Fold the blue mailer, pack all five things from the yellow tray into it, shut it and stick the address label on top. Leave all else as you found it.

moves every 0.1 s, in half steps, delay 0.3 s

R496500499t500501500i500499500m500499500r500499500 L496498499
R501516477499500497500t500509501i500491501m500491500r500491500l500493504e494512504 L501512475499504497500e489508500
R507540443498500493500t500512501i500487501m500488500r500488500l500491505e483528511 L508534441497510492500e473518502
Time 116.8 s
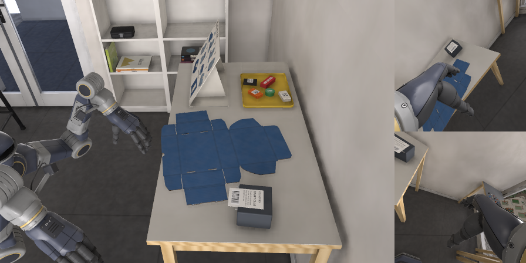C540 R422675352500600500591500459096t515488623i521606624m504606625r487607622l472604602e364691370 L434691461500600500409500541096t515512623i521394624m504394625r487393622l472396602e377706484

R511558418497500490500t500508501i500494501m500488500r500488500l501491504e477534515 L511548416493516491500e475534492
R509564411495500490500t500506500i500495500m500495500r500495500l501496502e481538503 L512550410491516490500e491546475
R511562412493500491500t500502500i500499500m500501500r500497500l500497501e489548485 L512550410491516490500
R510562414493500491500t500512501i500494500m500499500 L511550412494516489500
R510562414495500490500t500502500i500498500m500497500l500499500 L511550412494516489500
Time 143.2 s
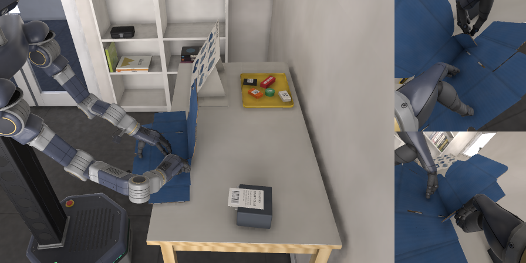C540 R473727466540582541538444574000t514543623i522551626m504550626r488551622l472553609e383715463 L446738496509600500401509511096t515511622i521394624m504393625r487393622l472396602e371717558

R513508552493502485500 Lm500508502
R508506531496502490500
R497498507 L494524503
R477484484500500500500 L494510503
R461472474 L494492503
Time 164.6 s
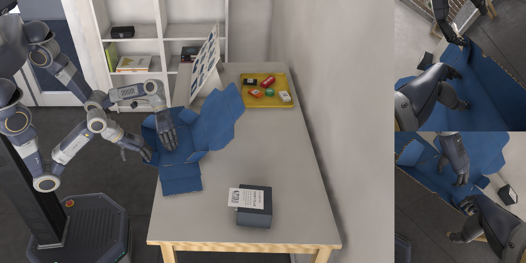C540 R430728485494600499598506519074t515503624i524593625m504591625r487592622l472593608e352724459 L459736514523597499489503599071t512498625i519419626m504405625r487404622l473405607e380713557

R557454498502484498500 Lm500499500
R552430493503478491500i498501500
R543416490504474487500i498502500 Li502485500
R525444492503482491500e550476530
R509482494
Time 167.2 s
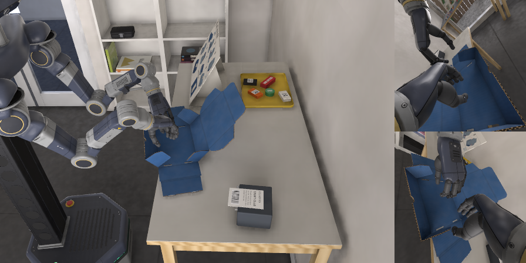C540 R461708487513599499561493579040t515519624i521574625m504574625r487574622l473576609e386711475 L455717517522597496473510596037t515478624i521427625m504424625r488424622l473423609e381712557

R531496505496464490500 L474496505484466499500t500505501i500498501
R527498501498470490500i500503501 L478498504487472498500
R514500500499484494500 L488500502494486499500
L496500501
hold
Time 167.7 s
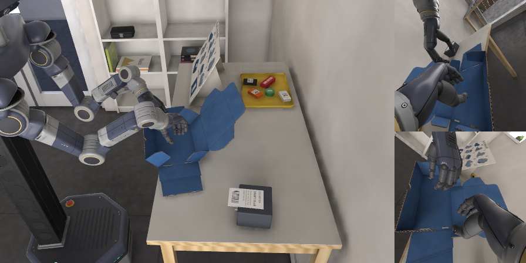C540 R470707488521598502531492595035t515522624i521572625m504572625r487573622l473575609e396705473 L449716518525596489445524580035t515477624i521428626m504427625r488427622l472425609e366719557

R500498500500498500500 L496498501500498500500
R508498499499490496500 L490498502496490499500
R517500495497480492500 L484498503489480498500
R528506487494472491500 L478498504486472498500
R537508477494468487500 L474496505486468498500
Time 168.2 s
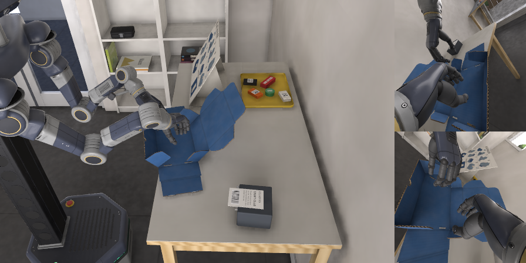C540 R472707488523597502524492597036t515521624i521573626m504573625r487573622l473575609e398704472 L448716518526596488441526576037t515479624i521427626m504427625r488427622l472425609e363721557

R538512471494470487500 L474496505486468498500
R532514472494476489500 L474496503484468499500
R522514484497486492500 L474496505484466499500
R511516494499494496500 L474496505483466497500
R506518501 L474496505485466497500
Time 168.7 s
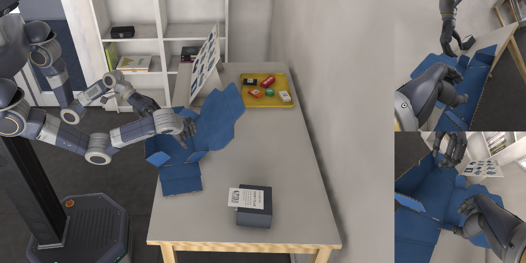C540 R481709483531595504498496600036t515521624i521573626m504573625r487573622l473575609e405699467 L442715519532593483423536553037t515479624i521427626m504427625r488427622l472425609e350723557

R504518501 L472498503486466498500
R504518501 L474496503484466499500
R502518500 L474496505484466499500
R502518502 L474498505484466499500
R504518501 L476502502485468497500
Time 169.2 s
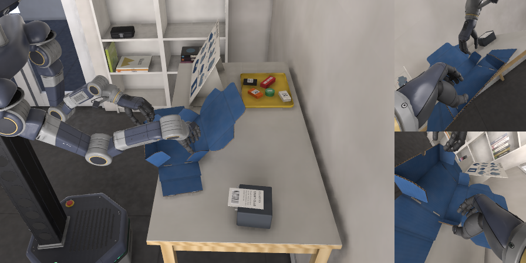C540 R485714482534594505493497600036t515521624i521573626m504573625r487573622l473575609e406698465 L436714520539590481412543520037t515479624i521427626m504427625r488427622l472425609e335724561

R504518501 L486520498488474490500
R502518502 L495540493493482483500
R502518502 L505554491498492480500
R504518501 L513556492501498484500
R504518501 L518548499501500492500
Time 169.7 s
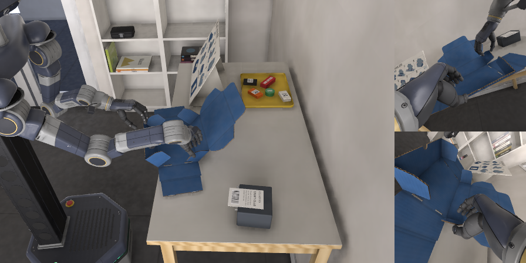C540 R486719482534594505493497600036t515521624i521573626m504573625r487573622l473575609e406698464 L431716520550585481413549489037t515479624i521427626m504427625r488427622l472425609e325722565

R504516501 L519536503
L513520502
hold
hold
hold
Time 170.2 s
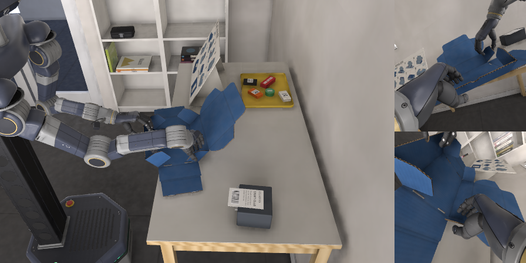C540 R488724483533594505493497600036t515521624i521573626m504573625r487573622l473575609e405699464 L436729519558580483418556487037t515479624i521427626m504427625r488427622l472425609e319720567

hold
hold
R496498501 L496498501
R496496501 L496496501
hold
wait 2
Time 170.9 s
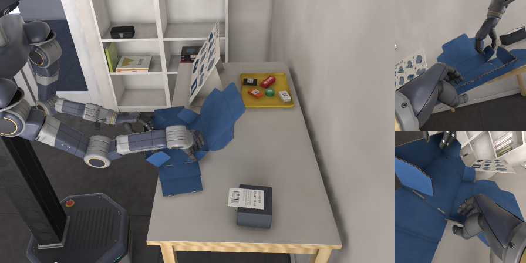C540 R488724483534594505493497600036t515521624i521573626m504573625r487573622l473575609e405699464 L436729519558580483418556487037t515479624i521427626m504427625r488427622l472425609e320720567

Rt500505500i500494500m500496500r500494500l500496500 Lt500495500i500507500m500505500r500505500l500504500
hold
Rt500505500i500494500m500496500r500494500l500496500 Lt500495500i500507499m500505500r500505500l500504500
Rt500504500i500494500m500496501r500494500l500495500 Lt500496500i500507499m500505500r500505500l500505500
Rt500504500i500494500m500496500r500494500l500495500 Lt500496500i500506500m500505500r500505500l500505500
Rt500504500i500494500m500495500r500494500l500495500 Lt500496500m500505500r500505500l500505500
Rt500504500i500494500m500495500r500494500l500495500 Lt500496500i500505500m500505500r500505500l500506500
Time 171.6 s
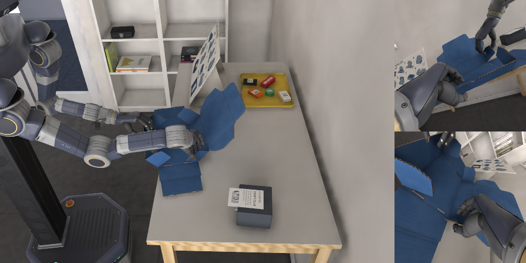C540 R488724483534594505493497600027t515526624i521567626m504569625r487567622l473572609e405699464 L436728519558580483418556487026t515474624i521434626m504432625r488432622l472429609e320720567

Rt500504500i500494500m500495500r500494500l500495500 Lt500496500i500506500m500505500r500505500l500506500
Rt500505500i500493500m500495500r500494500l500495500 Lt500495500i500506500m500505500r500505500l500506500
Rt500501500i500493500m500495500r500499499l500495500 Lt500495500i500506500m500505500r500505500l500506500
Rm500495500l500495500 Lt500495500i500505500m500505500r500506500l500506500
Rt500499500m500495500l500495500 Lt500495500i500501499m500505500r500506500l501506500
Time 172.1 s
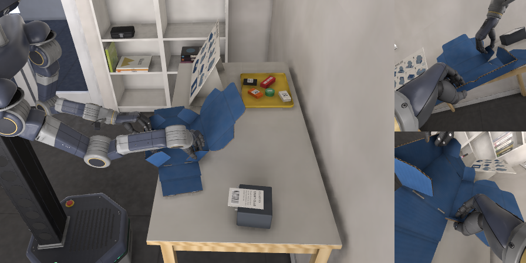C540 R488724483534594505493497600013t515532625i521557626m504561625r487558622l472563609e405699464 L436728519558580483418556487012t515468624i521443626m504440625r488440622l472438610e320720567

Rm500495500l500494500 Lt500495500i500500499m500505500
Rt501507498i500495498m500499499l500493500 Lt500493497i499507497m500501499r500503499l500506499
Rt502522492i499489495m500496497r501498499l500494500 Lt502479491i499513495m500503497r500504498
Rt504532487i498484493m500493496r501496499 Lt504467483i498518492m501506496r501505498l500503500
Rt504529487i498483492m501492496 Lt505464481i498518491m501507496l501501500
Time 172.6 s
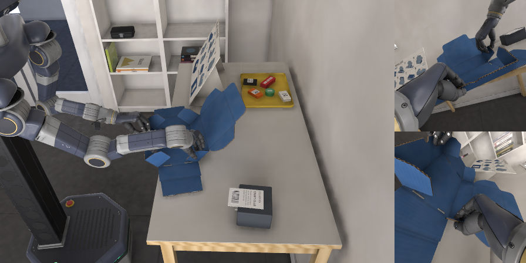C540 R488724483534594505493497600006t515531625i521551626m504554626r487557621l472555609e405699464 L436728519558580483418557487000t515463625i521448626m504447626r487447622l473447610e320720567

Rt504529487i498482491m501490495r500496498 Lt505463481i497519491m500507497l501502499
Rt505531485i497480490r500495498 Li497520490r501505498l501503499
hold
Lm501508496
hold
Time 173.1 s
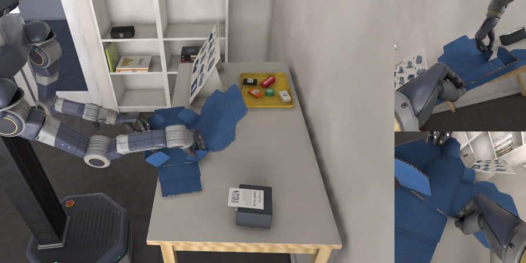C540 R487724483533594505493497600000t515537623i521549625m505554625r488557621l472549609e405699464 L436728519558580483418557488000t515462624i521450626m504449624r488448622l472450609e320720567

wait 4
R497500496499502496500 L498498500498500502500
R493500495 L500498500499500506500
R486502492501504492500 L506496499498502513500
R478504492500506488500 L510494498498504521500
R472506491502508486500 L511492496497504527500
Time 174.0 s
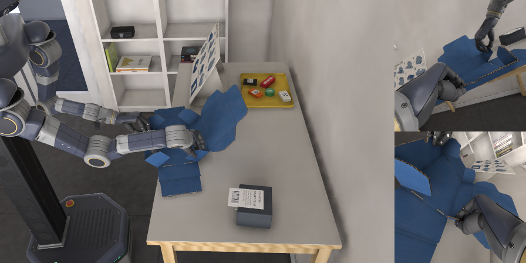C540 R487724483534594506493497600000t514537623i521549625m504554625r487556621l472549609e405700464 L436728519557580482418556488000t515462624i522450626m504449624r488448622l472450610e320720567

R472506489502508486500 L513492494497506527500
R472506489502508486500t505530485i498479489r501496498 L513494494497506527500
R472504489502506486500 L513496496497506527500
R470506489500506486500 L513496496497506527500
R472506491499506484500t504527488i498480490m500494497r500498500 L515498493497504529500
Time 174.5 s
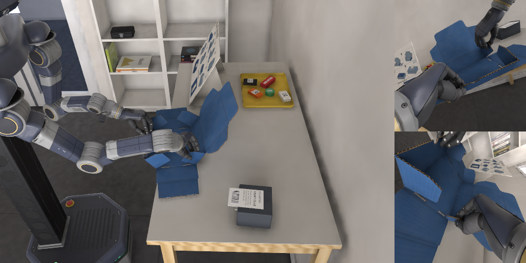C540 R482724480544590505498496600000t514538623i520549625m504553625r487555621l472549609e396708464 L438727518541589479409540491000t515462624i522450625m504449624r488449622l472450610e330723563

R472508491499504484500t504528486i497479489m500493496 L517500493497504531500
R472510489499504484500t504525489i498480490m500494497r500499500 L517502493499504531500i497519491m501506497l502503499
R472512489499504482500t504528487i498479489r500497499 L519502493499504531500
R474514488497504482500t505529485i497478488m501493496 L519504491500506533500
R474514490497504482500 L519506491500506533500
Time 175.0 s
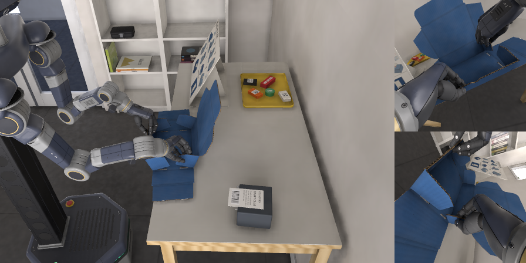C540 R476726478558582502502496600000t515538623i521549625m504552624r488554621l472549609e382716463 L441726517515596475401514497000t515462624i522450625m504449624r488449622l472451609e348723557

R474514490497502482500i498477488m501494497 L519506493500504533500
R479516494498502478500t504529486 L515506493500502524500
R486516498499500470500 L508506497500500512500
R490516502498500464500
R494516501499500462500t503528487i498475487 L502506500500496500500
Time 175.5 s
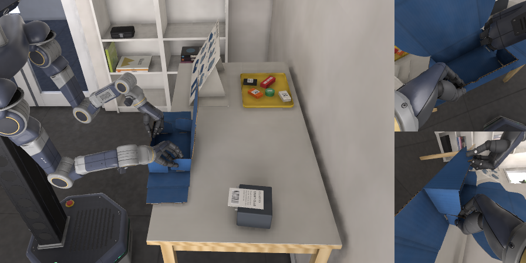C540 R469728474571570498505497600000t516539623i521550625m504552624r487553620l472549609e366722460 L445725515484595475401485504000t515462624i521451625m505449624r488449622l472451609e369718552

R498514500499500472500
R500508500 L500506500
R502512500499500496500
R502512500
hold
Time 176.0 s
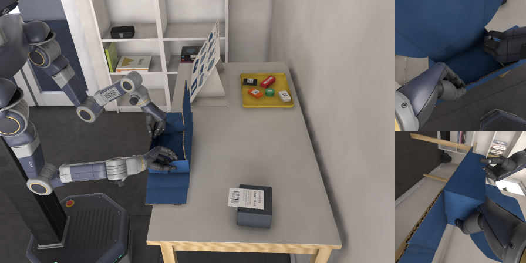C540 R468730474589546497505496600000t515539623i521550626m504552624r487553620l472549609e350724456 L446725514479594475402479504000t515462625i521451625m505449624r488449622l473451609e372717552

hold
hold
Lt503480492i499509496m500503499r500502499l500501499
Lt499500500i500499500m500501500r500501500l500501500
Lt500501500i500499500m500498500r500498500l500499500
Lt500502500i500497501m500497500r500497500l500497500
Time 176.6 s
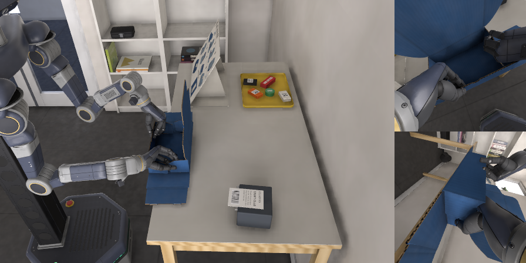C540 R468731474588547497506496600000t515539623i521550626m504552624r487553620l472549609e350724456 L446725514479595475402479504000t515462624i521451625m505449624r488449622l473451609e372717552

Lt500502499i500496500m500495500r500496500
Lt500506499i500487501m500492500r500492500l500490500
Lt500512499i500485500m500488501r500487500l499484501
Rt503527487i497475486 Lt500508500m500489501r500489500l500487500
Lt500503500r500493500
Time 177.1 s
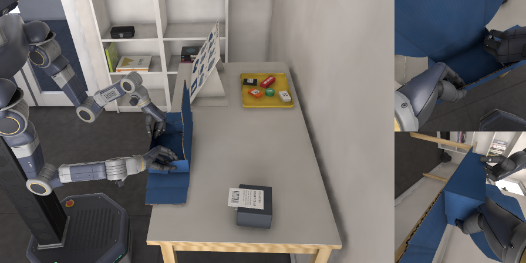C540 R468731474588547497505496600000t515539623i521550626m504552624r487553620l472549609e350724456 L446726514479594475402479504004t515466625i521448626m505446624r488446622l472449609e372717552

Lt500499500i500498499r500497500l501495499
Lt500498500
Ll500497500
L498494500499500496500
L494484499500500490500
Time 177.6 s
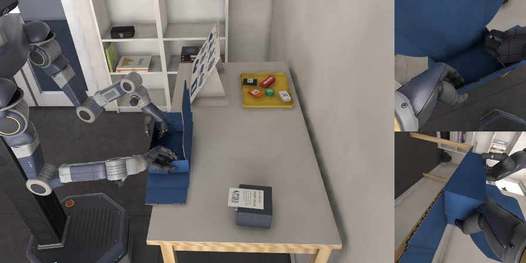C540 R468731474588547497505496600000t515538623i522550625m504552624r487553620l472549609e350724456 L446726514479595475402479503027t515475624i521433626m505433625r488433622l472433609e372717552

L490470500500502480500m499500500
L486458502499504470500
Rt502527487i497475486m500495498 L490460510496508466500
L504472524496514468500
L521486537499518470500
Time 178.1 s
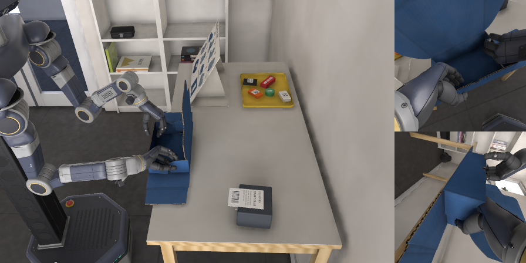C540 R468731474588547497505496600000t515538623i522550625m504552624r487553620l472549609e350724456 L445723514487596475401488504026t515474624i521432625m504433625r488432622l472430609e369718552

R502510500 L531494547499522472500
L535500551497526474500
L536502553497526474500
L535502551497526472500
Ri497474485 L535500551497526472500
